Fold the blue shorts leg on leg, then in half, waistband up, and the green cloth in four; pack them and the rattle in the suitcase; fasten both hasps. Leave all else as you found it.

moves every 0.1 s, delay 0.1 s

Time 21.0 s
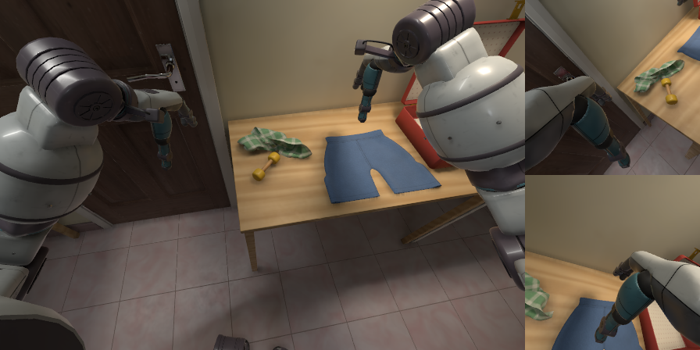C557 R569597377500600500517500599119t521486652i530630654m506630655e627600274 L448599338500600500483500401119t521514652i530370654m506370654e370618264 E511556

hold
E493500
E474501
E446501
E415502
E386502
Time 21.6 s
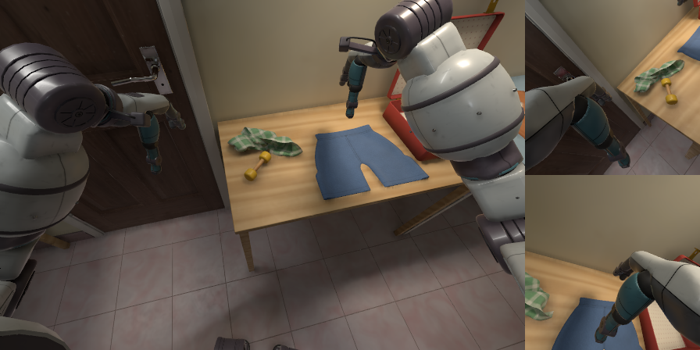C557 R549597385500600500503500600119t521486652i530630654m506630655e619600290 L434599330500600500497500400119t521514652i530370654m506370654e367618246 E503556

E363503
E347504
E339504
E339504
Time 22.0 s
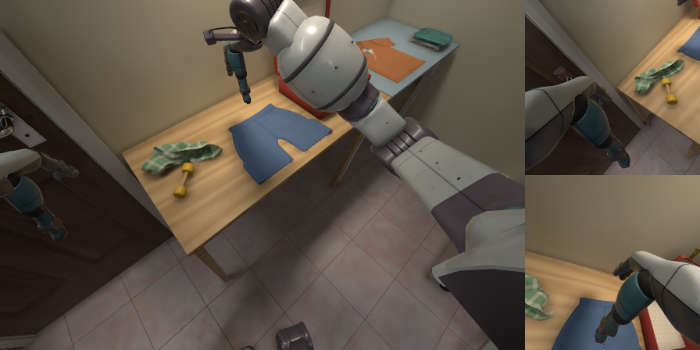C558 R455596385500600500447500585119t521486652i530630654m506630655e566600345 L390598276500600500553500415119t521514652i530370654m506370654e380618168 E469557

E348503
E366503
E390503
E420502
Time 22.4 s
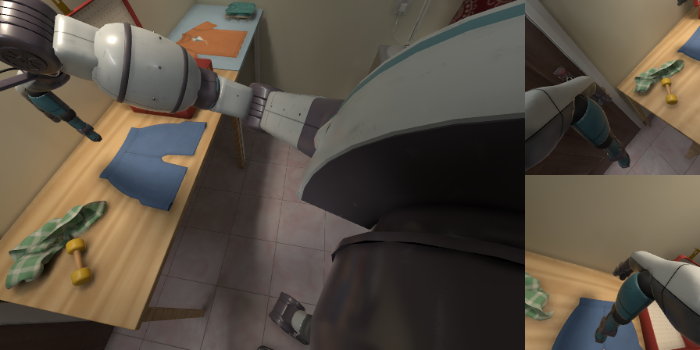C559 R371596325500600500407500537119t521486652i530630654m506630655e484600360 L384598199500600500593500463119t521514652i530370654m506370654e441618107 E433558

E453501
hold
hold
hold
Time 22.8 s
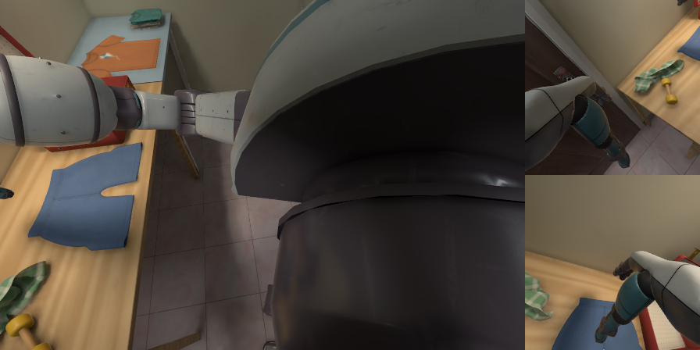C559 R353596295500600500401500516119t521486652i530630654m506630655e457600353 L394598174500600500599500484119t521514652i530370654m506370654e468618097 E420558

hold
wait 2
E502500
E515499
E540498
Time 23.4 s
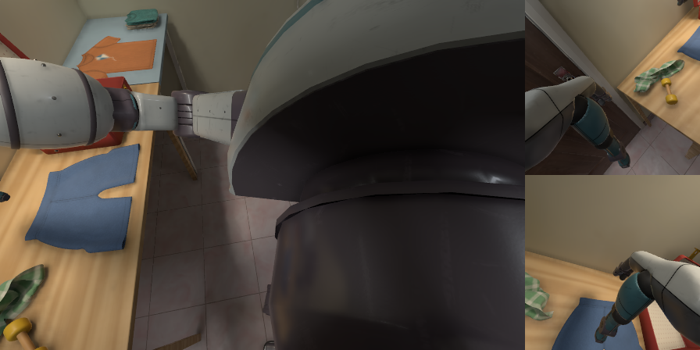C559 R354596296500600500401500517119t521486652i530630654m506630655e458600354 L393598176500600500599500483119t521514652i530370654m506370654e467618097 E421558

E573496
E605494
E630493
E647492
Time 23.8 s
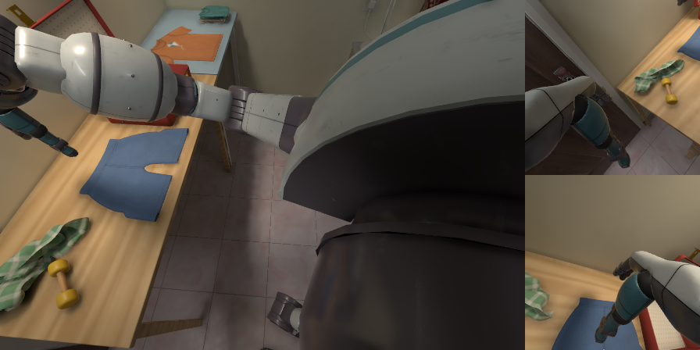C558 R390596347500600500415500553119t521486652i530630654m506630655e508600361 L381598220500600500585500447119t521514652i530370654m506370654e420618120 E443557

E652492
E647492
E631493
E606494
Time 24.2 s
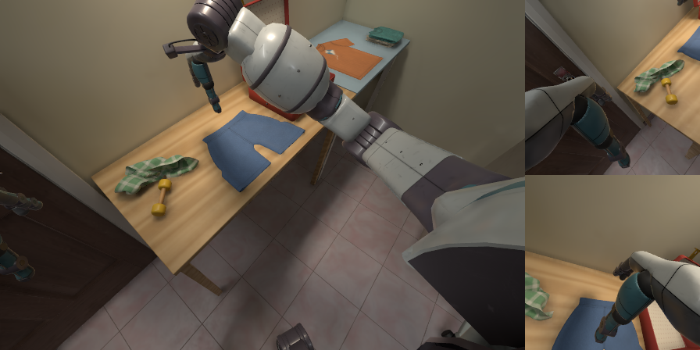C556 R482597390500600500463500593119t521486652i530630654m506630655e585601331 L399599294500600500537500407119t521514652i530370654m506370654e371619190 E479555

E573496
hold
hold
hold
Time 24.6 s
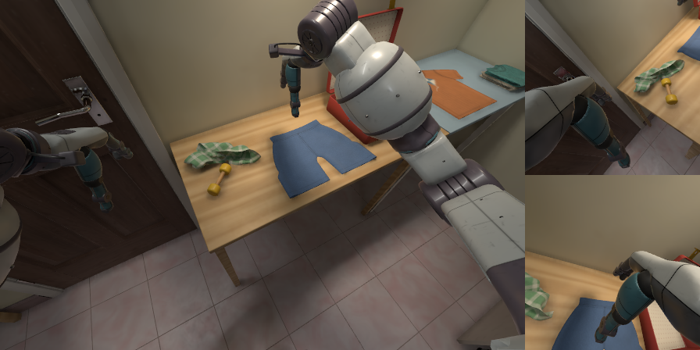C555 R523597390500600500487500599119t521486652i530630654m506630655e608601308 L419599317500600500513500401119t521514652i530370654m506370654e366619223 E494554

hold
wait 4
B500497501
B500494503
B500491505
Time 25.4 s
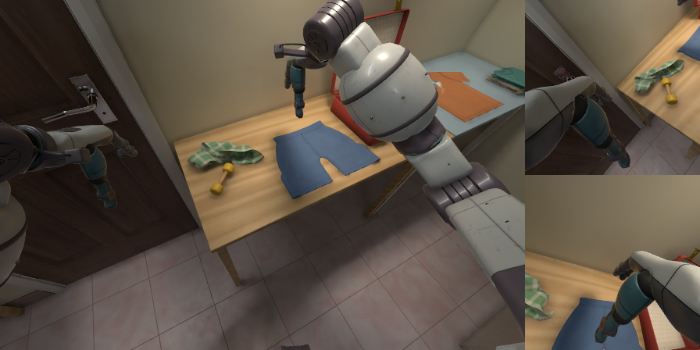C555 R524597390500600500488500599119t521486652i530630654m506630655e609601307 L419599318500600500512500401119t521514652i530370654m506370654e367619224 E494554

B499487506
B499484507
B499481509
B499478511
